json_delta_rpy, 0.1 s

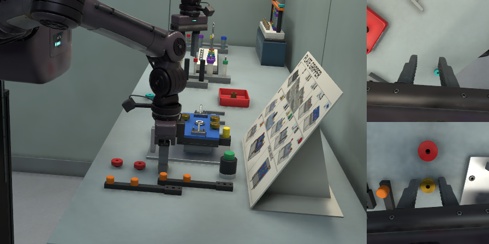R 465 -224 14, -1 0 -100, -18 98 1, 36. L 440 304 183, 0 0 -100, -74 -67 0, 36. Base. Camera 653 -1411 525, -12 94 -32, 99 14 6

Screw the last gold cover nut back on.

{"right": {"position": {"x": 0.0, "y": 0.0, "z": -0.3}, "grip": 0.00}}
